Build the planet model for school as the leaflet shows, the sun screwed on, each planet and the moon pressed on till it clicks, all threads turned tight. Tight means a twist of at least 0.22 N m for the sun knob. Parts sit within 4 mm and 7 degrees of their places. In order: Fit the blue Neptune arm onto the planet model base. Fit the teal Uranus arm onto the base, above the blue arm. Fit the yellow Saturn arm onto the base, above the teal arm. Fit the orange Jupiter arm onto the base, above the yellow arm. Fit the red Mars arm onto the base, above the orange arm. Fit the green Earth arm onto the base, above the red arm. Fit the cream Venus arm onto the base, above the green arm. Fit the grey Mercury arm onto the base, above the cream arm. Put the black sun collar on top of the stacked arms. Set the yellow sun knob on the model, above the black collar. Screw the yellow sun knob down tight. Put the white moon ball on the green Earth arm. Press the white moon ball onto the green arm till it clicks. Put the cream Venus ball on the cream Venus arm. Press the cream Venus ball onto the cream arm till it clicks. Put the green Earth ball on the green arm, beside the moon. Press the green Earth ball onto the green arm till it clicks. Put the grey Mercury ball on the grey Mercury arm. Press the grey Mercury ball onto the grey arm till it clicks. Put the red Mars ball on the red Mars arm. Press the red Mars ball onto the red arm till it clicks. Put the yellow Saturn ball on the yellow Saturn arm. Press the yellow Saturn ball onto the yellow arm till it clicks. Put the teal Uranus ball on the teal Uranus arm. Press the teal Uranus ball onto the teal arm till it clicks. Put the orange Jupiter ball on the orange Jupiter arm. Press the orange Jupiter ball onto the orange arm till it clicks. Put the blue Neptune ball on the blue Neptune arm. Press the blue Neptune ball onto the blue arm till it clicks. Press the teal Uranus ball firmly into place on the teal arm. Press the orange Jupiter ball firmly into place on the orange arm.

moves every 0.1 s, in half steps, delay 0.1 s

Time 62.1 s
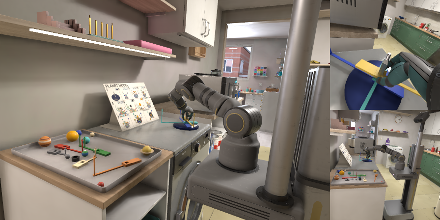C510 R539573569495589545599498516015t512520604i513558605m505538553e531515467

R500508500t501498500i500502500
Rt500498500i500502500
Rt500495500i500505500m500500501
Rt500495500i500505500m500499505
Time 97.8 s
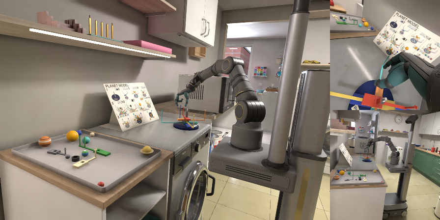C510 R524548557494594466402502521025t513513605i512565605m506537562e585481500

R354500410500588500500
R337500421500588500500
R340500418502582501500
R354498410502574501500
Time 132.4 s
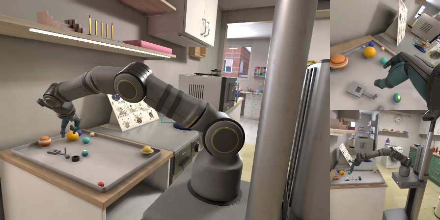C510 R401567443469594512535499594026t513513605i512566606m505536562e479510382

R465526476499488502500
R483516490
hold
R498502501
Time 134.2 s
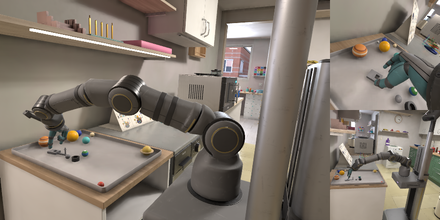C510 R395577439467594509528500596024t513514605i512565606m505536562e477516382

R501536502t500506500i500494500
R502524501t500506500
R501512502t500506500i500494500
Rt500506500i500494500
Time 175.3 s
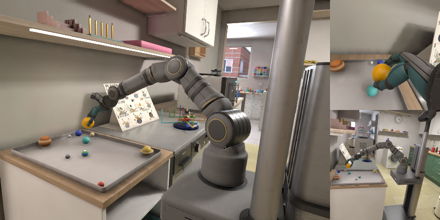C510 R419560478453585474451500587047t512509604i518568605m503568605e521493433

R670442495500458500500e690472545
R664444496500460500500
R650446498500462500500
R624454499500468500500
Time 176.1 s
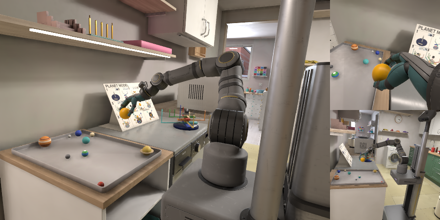C510 R458547476463585462427499568047t512509604i518568605m503568605e561491438

hold
R500498500
hold
hold
B500494500
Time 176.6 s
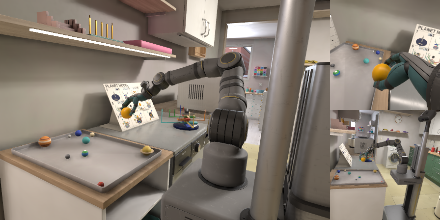C510 R458547476464585461426499568047t512509604i518568605m503568605e561491438

B499484500
B498472500
B497461500
B496451501
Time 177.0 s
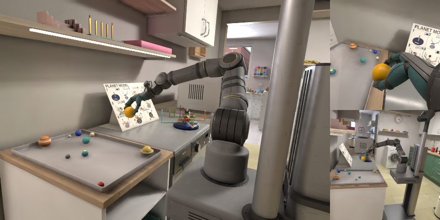C510 R464547484464585461426499568047t512509604i518568605m503568605e567491447

B495443501
B495437500
B495433500
B495431500
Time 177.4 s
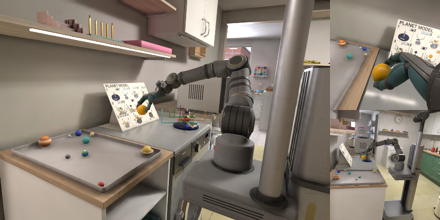C510 R477547506464585461426499568047t512509604i518568605m503568605e580491468

B494430501
B494433501
B495437501
B496444500
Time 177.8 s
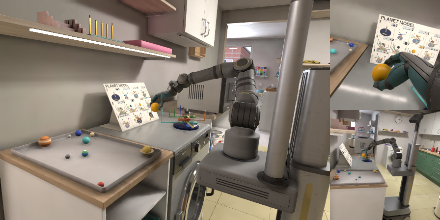C510 R493547529464585461426499567047t512509604i518568605m503568605e595491491

B496452500
B497463500
Rt502512499i499493500 B498474500
B499485500
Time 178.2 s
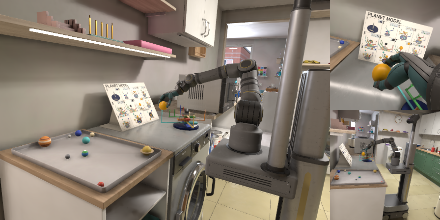C510 R501547543464585461426500567047t513509604i518568605m503568605e604491505

hold
hold
hold
R508500508500496500500 B500500500
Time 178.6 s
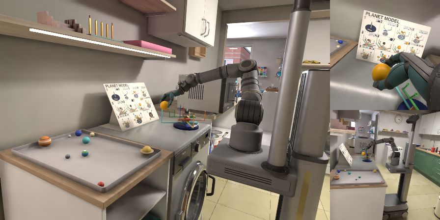C510 R502547544464585461426499567047t514509605i518568605m503568605e605491506

R521500517500492500500
R543498532500482500500
R564498548500474500500t500512499m501495500
R585498565500464500500
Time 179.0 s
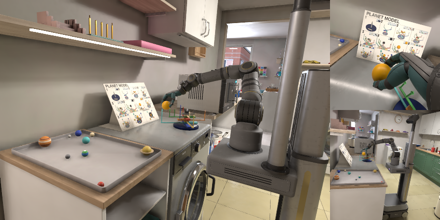C510 R507547547467585459421499562047t514509605i518568605m503568605e608495509

R601500577500458500500
R608500584499454498500
R610500583499454498500
R604500576499456498500
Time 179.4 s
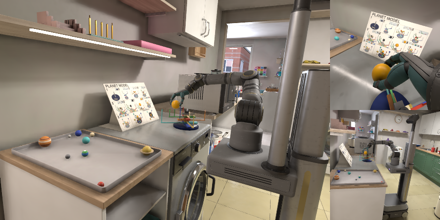C510 R524547560478585452409500542047t513509605i518568605m504568605e612506516

R594500569499460498500
R571500552500470500500
R548500535499478498500
R528500520t499512499
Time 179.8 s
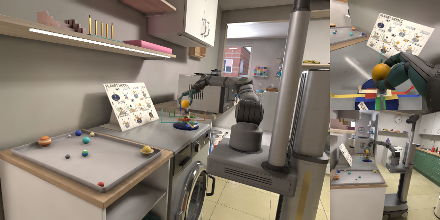C510 R537547569487585449403499524047t513509605i518568605m504568606e607514521

hold
hold
hold
hold
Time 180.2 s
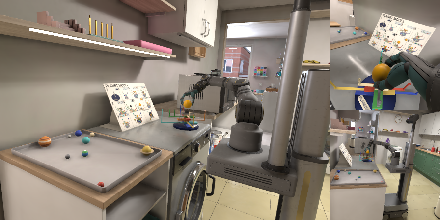C510 R539547570489585448402500522047t512509604i518568605m504568606e605515521

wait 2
R498500501
R499502502
R499506502
R501510502
R501512502
R500512500
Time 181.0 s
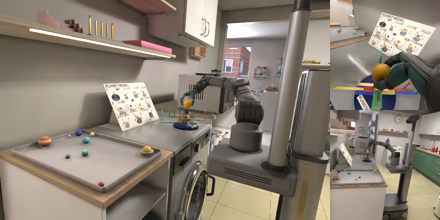C510 R539548571489585448402500522047t512509604i518568605m504568606e605515522

R498512501
R498512501
R498512501
R500514500
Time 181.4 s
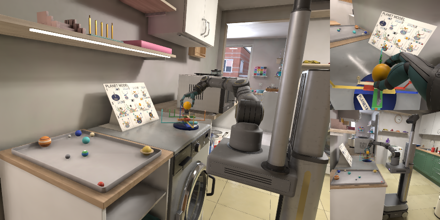C510 R539550571489585448402500522047t512509604i518568605m504568606e605516522

R500512500501500502500
R500512500
R500498500500500500500
hold
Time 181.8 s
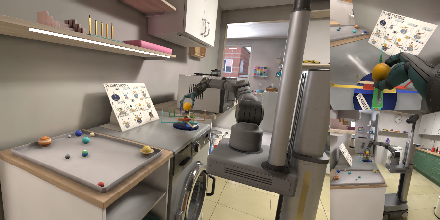C510 R539551571488585449402500522047t513509604i518568605m504568606e605517522

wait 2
Rt501511499m500495499
hold
Rt501509499i500494499m500496499
Rt500504500i500498500m500498500
Rt500499500i500501500m500501500
Rt500499500i500501500m500501500
R498500501t500498500i500502500m500502500
Rt500498500i500502500m500502500
Rt500495500i500505500m500506500
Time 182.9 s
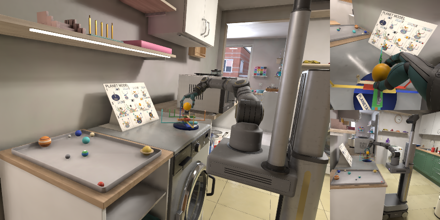C510 R539551571489585448402500522051t512507604i518570605m503570606e605516522

Rt500496500
Rt500498500m500503500
Rm500501499
R500498500502498499500
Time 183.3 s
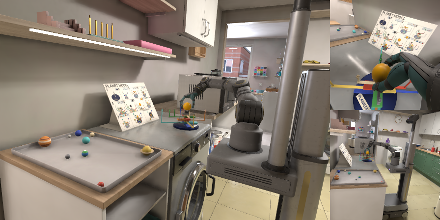C510 R539551571489585448402500522059t512503604i518575605m503575606e605516522

R498496499512494491500
R495494497523490478500t501500500
R493494496536488464500
R492492494548486453500
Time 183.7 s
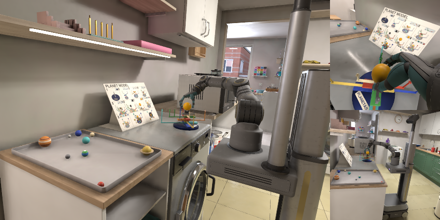C510 R539551571499590457402507518059t513503604i518575605m503575605e603513521

R490492494554488445500
R490492492556488444500
R490494492548474455500
R492494492537454468500
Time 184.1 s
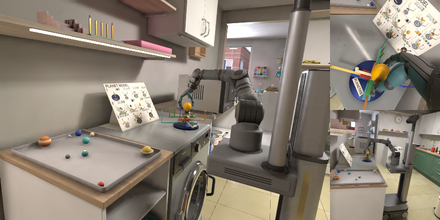C510 R538550571528595485406530516059t513503604i518575605m503576605e599501515

R496496491523420484500e481504505
R499498490513392493500e482526519
R504500491503372497500e479538524
R504500491502362499500e473538524
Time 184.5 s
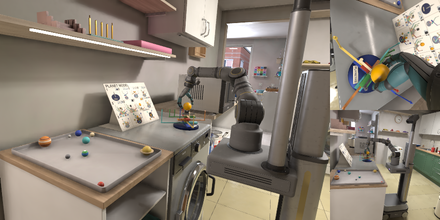C510 R538550570535593512411537472059t513503604i518575605m503576605e596503517

R506500492500358500500e468534521
R507500494500358500500t500502500i500498500m500498500e467528515
R509500496500358500500t500505500i500495500m500495500e468522512
R509500496500360500500t500505500e473516509
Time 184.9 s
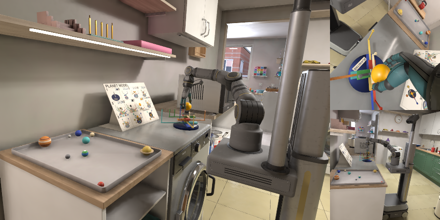C510 R539550570517593533456537418056t513505604i518573605m503574605e591507519

R508500498500376500500t500505500i500495500m500495500
R506500500499400498500t500505500i500495500m500495500
R502500499499436498500i499500500m500498500
R502500499499466498500t500502500i500498500
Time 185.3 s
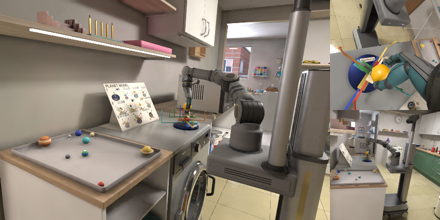C510 R539550570495593537510537408048t513509605i518570605m503570605e588509520

Rt500508500i500495500m500498500
Rt499513499i500491500m500496500
Rt499514498i500492499
Rt499515498i500491499m501494499
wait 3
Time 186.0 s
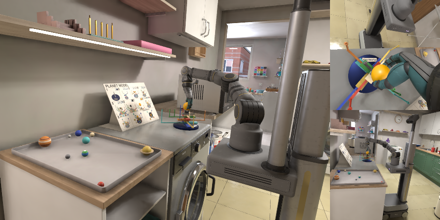C510 R539550570494593537515537408046t514510605i518568605m504569605e588509520

R498500499
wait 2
R496500499500522500500
R494500500502550499500
R492500500502590499500
R490500501500620500500
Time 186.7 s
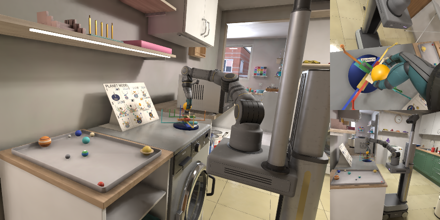C510 R539550570502593538495538408046t513510605i519568605m504569605e588508520

R488500503500642500500e528488495
R487500505501650502500e533484493
R487500507501654502500
R490500509501656502500
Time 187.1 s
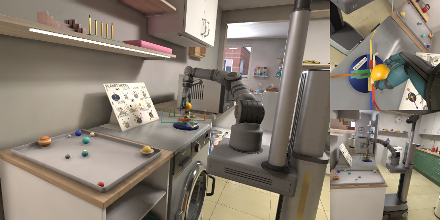C510 R538550570528592526431538438046t513510605i519568605m504569605e593506519

R493500512499656502500
R495500512499656502500
R497500513501654502500e516452465
R501500512501656502500e506450461
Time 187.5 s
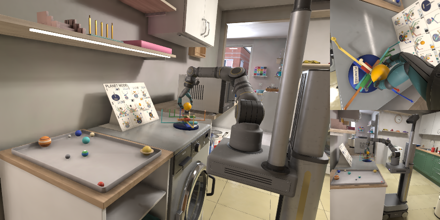C510 R538550570537593496408538511046t513510605i519568605m504569605e597499514

R503500512501656502500e496450460
R505500511501656502500e483452459
R507500511500654500500e473456459
R510500508500654500500t502515498e466464463
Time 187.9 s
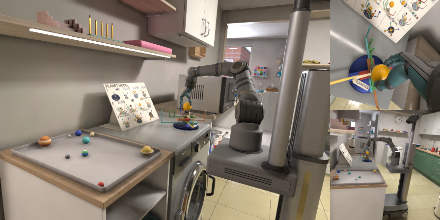C510 R538550571521593469447538576046t512510605i519568605m504569605e595491508

R512500505500656500500e461470469
R511500503500656500500e461480475
R513498501502656499500e459488484
R512498499502656499500e461496492
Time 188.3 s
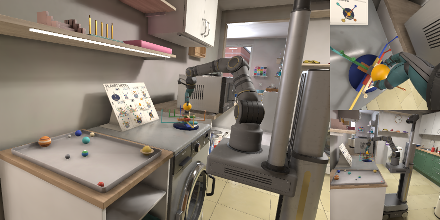C510 R539550571491592463522538590046t513510605i519568605m504569605e589487504

R511500495502656499500e460504498
R509500494500656500500e462512506
R506500492500654500500e462518512
R506500490500654500500t500511499i499494499m500496499e465522515
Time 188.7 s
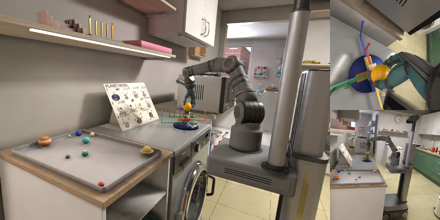C510 R540550571466592483582538542046t513510605i519568605m504569605e583488504

R503500489499654498500t500504500i500498500m500499500e467524517
R501500487499652498500t500499500i500501500m500501500e470526518
R499500490499632498500t500499500i500501500m500501500e475524517
R498500492500602500500t501498500i500502500m500502500e483518513
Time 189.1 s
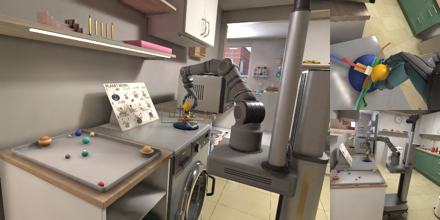C510 R540550571464593513587538469050t513508605i519570605m504570605e578492506

R499500496500542500500t501498500i500502500m500503500e493508506
R501500502500484500500t501495500i500505500m500505500
R502498506500424500500t500496500m500503500
R500498508500384500500t499497500i499503500
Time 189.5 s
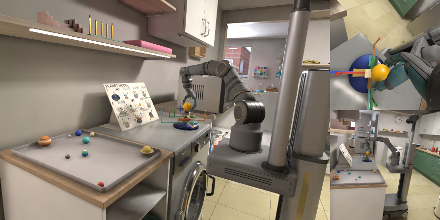C510 R540550571465593516585538463058t514504605i519574605m504575605e577492506

R499500511500360500500t499499500
R499500511500350500500e533476485
R496500509499346498500e538478486
R494498510502344499500e541482489
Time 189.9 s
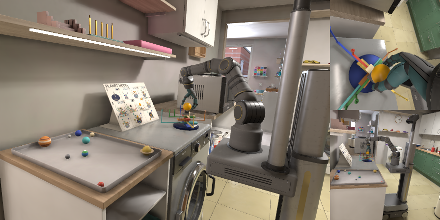C510 R540550571464592486586538533059t513503605i518575605m504575605e582489504

R492498508502344499500e539486492
R489498507502344499500e540492496
R488498503502346499500e540498502
R488498501500346500500e540506510
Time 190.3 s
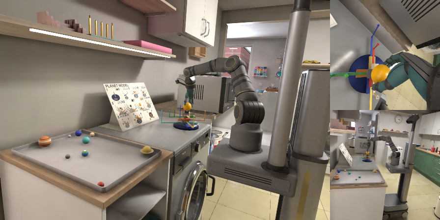C510 R539550571487593465532538587059t513503605i518575605m504575605e588487503

R489500499500346500500e542514518
R491500496500344500500e540524527
R491500496502344499500e538532534
R492498494500344500500e533542539
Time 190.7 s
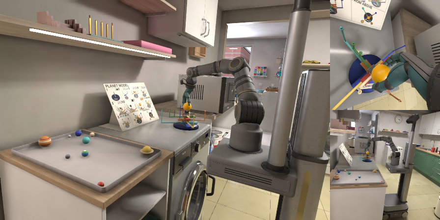C510 R538550571518593467456538581059t513503605i518575605m504575605e594490507

R494498493500346500500
R496498491500346500500
R497500490501346502500
R499500490500344500500
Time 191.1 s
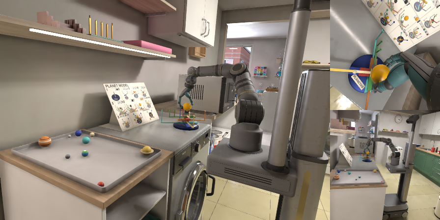C510 R538550570537593492410538521059t513503605i518575605m504575605e597497513

R501500489500344500500e482552536
R504500491500344500500e475550531
R506502492500346500500
R509500494499346498500t500502500i500497500m500497500
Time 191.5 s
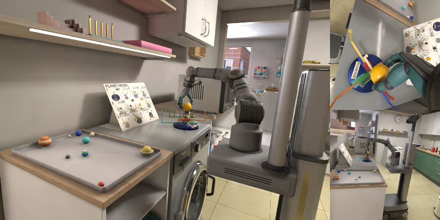C510 R538550570530593523425538446059t513503605i518575605m504575605e594505518

R509500494499346498500t500504500i500495500m500495500
R509500496499348498500t500504500
R508500498499368498500t500504500i500495500m500495500
R506500500500394500500t500504500i500495500m500495500
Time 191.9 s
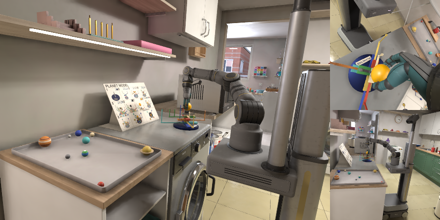C510 R539550570505592538488538408051t513507605i518571605m504570605e589508520

R504498499500434500500t500504500i500495500m499500500e493506506
Rt500501500i500499500m500499500
R502500501499488498500t500506500i500496500m500498500
R501500502t500512499i500492499m500496499
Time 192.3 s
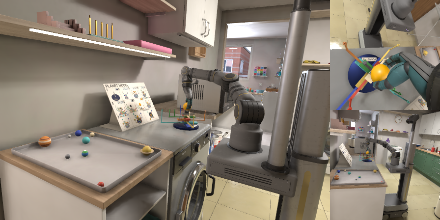C510 R539550570494593537515538409049t513508605i518570605m503569605e588509520

Rt500514499i500491499m500495499
Rt500514498i500489499m500494499
hold
R500500500500512500500
R498498501500534500500
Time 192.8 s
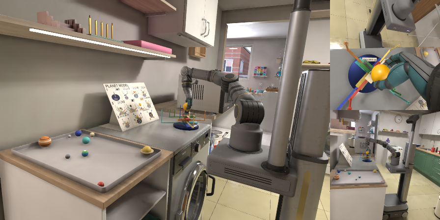C510 R539550570494593537515538409046t513510604i518569605m503568605e588509520

R496498501500568500500
R494498502500606500500
R492498502500632500500
R491498504501648502500t503513499e531482494
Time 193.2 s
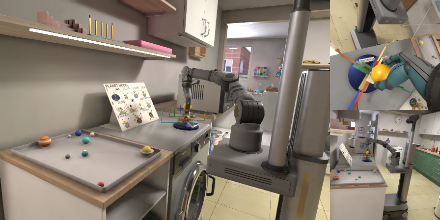C510 R539550570508593537480538410046t512510604i518569605m503569605e589508520

R491498506501654502500e537478490
R492498508501656502500
R494498510501658502500
R497500511501658502500
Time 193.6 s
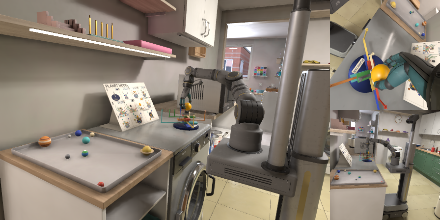C510 R538550570533592519420538454046t512510604i518569605m503569605e595504517

R499500513501658502500
R501500512501656502500e511450464
R503500512501656502500e500450461
R505498511501656502500e489452459
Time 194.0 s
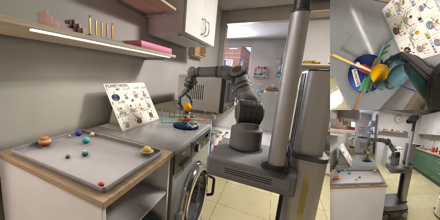C510 R538550571536593488412538530046t513510604i518569605m503568605e597496512

R507498511500656500500e479454458
R508498508500656500500e469458460
R510498506500656500500e464466466
R511500503502656499500e461474471
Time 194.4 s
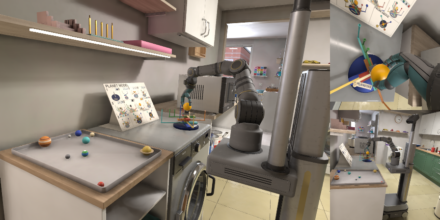C510 R539550571514592465465538585046t513509605i519569605m503568605e593489506

R511500501502656499500e460484479
R512498499502656499500e460492488
R512498497502656499500
R509498496500656500500
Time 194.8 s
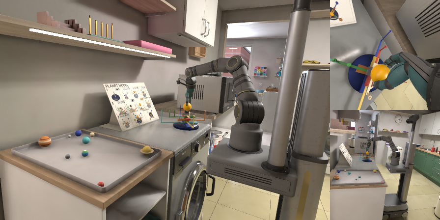C510 R539550571483592466541538583046t513509605i518568605m503568605e587487503

R507498494500654500500
R506498492499654498500
R504498491499656498500t502508500i499495500m500498500e468526519
R501498489499656498500t501500500i500501500m501500500
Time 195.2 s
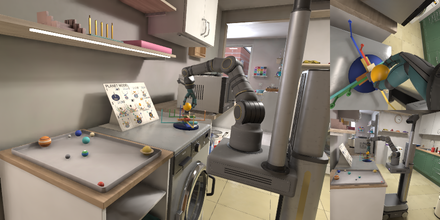C510 R540550571463592490589538524046t512509605i518568605m503568605e580489504

R499500490500644500500t501499500m500501500
R498500492500620500500t501498500i500502500m500501500
Rt501498500i500502500m500502500
R499500498498514499500t500497500i500503500m500502500
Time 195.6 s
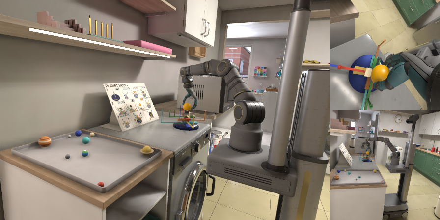C510 R540550571466592518582538457051t513507605i518570606m503570606e577493507

R501500504499452498500t500496500i500505500m500506500
R502500508500402500500t500497500i500504500m500505500
R501500510500370500500m500503500e527478485
R499500511500352500500e533476485
